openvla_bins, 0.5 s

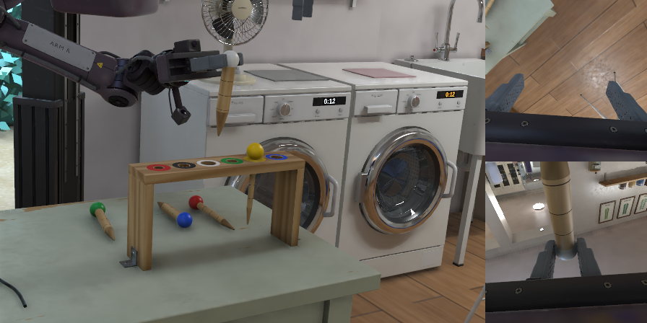R -24 -168 1215, 72 -2 -69, 68 -15 71, 27. L 129 -320 1576, -6 96 26, 26 -24 94, 110. Camera 1267, 6 -96 -26

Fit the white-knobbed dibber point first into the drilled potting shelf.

109 151 107 113 132 112 0 128 128 128 128 128 128 255
